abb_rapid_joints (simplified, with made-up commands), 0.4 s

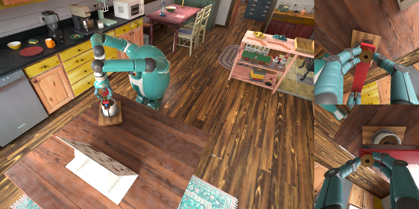R joints 126 28 -86 68 122 -92 4, 447 57 1166, 0 1 -100, 48 88 1, 23, tips 0 -20 144, 12 19 146, -12 20 146. L joints 122 53 -101 63 -58 94 10, 548 217 1167, 0 -1 -100, 93 -37 0, 23, tips 0 21 145, 12 -19 146, -12 -20 146. Torso joints 486. Base. Camera 918 1054 1898, -53 -52 -67, -72 70 3
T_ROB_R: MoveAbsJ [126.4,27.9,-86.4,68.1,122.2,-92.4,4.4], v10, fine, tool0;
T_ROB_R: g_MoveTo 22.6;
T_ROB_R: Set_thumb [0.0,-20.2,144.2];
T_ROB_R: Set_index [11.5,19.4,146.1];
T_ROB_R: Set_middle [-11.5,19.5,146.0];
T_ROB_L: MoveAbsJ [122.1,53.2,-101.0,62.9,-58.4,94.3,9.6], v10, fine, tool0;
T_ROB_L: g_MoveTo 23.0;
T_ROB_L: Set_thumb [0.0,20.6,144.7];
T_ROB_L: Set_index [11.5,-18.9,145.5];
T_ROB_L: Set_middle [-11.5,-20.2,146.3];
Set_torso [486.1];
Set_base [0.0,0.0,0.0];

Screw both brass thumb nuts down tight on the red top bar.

T_ROB_R: MoveAbsJ [130.8,27.6,-94.2,68.1,128.7,-88.1,55.0], v80, fine, tool0;
T_ROB_R: g_MoveTo 7.5;
T_ROB_R: Set_thumb [0.0,1.0,135.4];
T_ROB_R: Set_index [11.5,2.2,139.2];
T_ROB_R: Set_middle [-11.5,3.0,140.0];
T_ROB_L: MoveAbsJ [119.1,54.0,-94.8,63.9,-62.6,96.5,-41.9], v80, fine, tool0;
T_ROB_L: g_MoveTo 8.5;
T_ROB_L: Set_thumb [0.0,-1.2,135.7];
T_ROB_L: Set_index [11.5,-4.3,140.6];
T_ROB_L: Set_middle [-11.5,-3.0,140.3];
